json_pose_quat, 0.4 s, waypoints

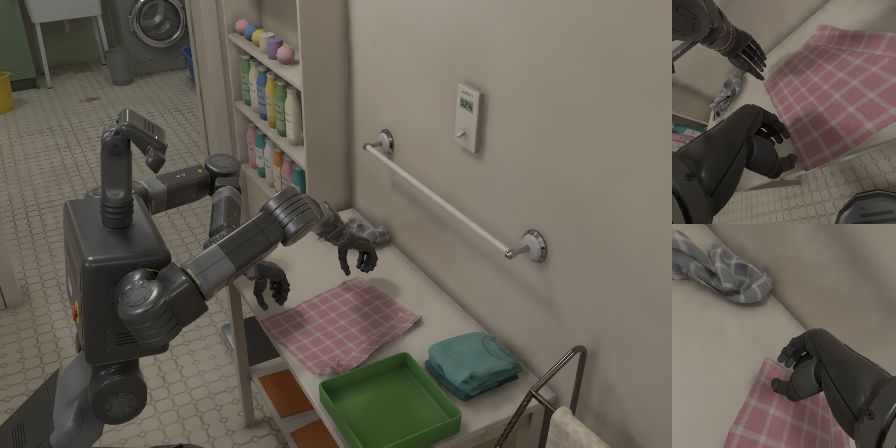R 633 82 792, 0 0 -100, 98 20 0, 26, tips 15 26 125, 21 68 125, 4 67 125, -12 68 122, -28 70 109. L 382 41 791, 0 0 -100, -99 -13 0, 26, tips 15 -27 124, 21 -68 125, 4 -67 125, -13 -68 122, -28 -70 109. Base. Camera -72 -1310 1841, 37 78 -50, 90 -44 -2
{"right": {"position": [0.633, 0.082, 0.792], "rotation": [0.001, 0.632, 0.775, -0.002], "gripper": 0.026, "thumb": [0.015, 0.026, 0.125], "index": [0.021, 0.068, 0.125], "middle": [0.004, 0.067, 0.125], "ring": [-0.012, 0.068, 0.122], "little": [-0.028, 0.070, 0.109]}, "left": {"position": [0.382, 0.041, 0.791], "rotation": [0.002, 0.753, -0.658, 0.001], "gripper": 0.026, "thumb": [0.015, -0.027, 0.124], "index": [0.021, -0.068, 0.125], "middle": [0.004, -0.067, 0.125], "ring": [-0.013, -0.068, 0.122], "little": [-0.028, -0.070, 0.109]}, "base": [0.000, 0.000, 0.000]}

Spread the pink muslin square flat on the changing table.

{"right": {"position": [0.633, 0.087, 0.755], "rotation": [0.000, 0.632, 0.775, -0.003], "thumb": [0.015, 0.027, 0.125], "index": [0.021, 0.066, 0.125], "middle": [0.004, 0.066, 0.125], "ring": [-0.012, 0.067, 0.122], "little": [-0.028, 0.069, 0.109]}, "left": {"position": [0.381, 0.033, 0.754], "rotation": [0.002, 0.757, -0.653, 0.000], "gripper": 0.025, "index": [0.021, -0.067, 0.125], "ring": [-0.013, -0.067, 0.122], "little": [-0.028, -0.069, 0.109]}}
